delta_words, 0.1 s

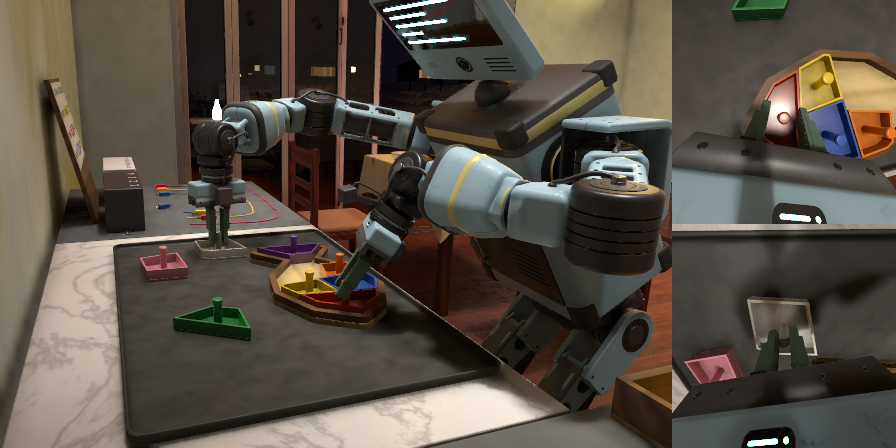R -246 335 1192, 0 100 0, 83 0 56, 15. L 19 324 875, -53 85 -1, -1 0 100, 38. Camera 379, 1 25 97, 100 -2 0

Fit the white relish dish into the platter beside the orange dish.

R right 1 up 6 near 1 close 14 L left 2 up 5 near 1 tipaway 0
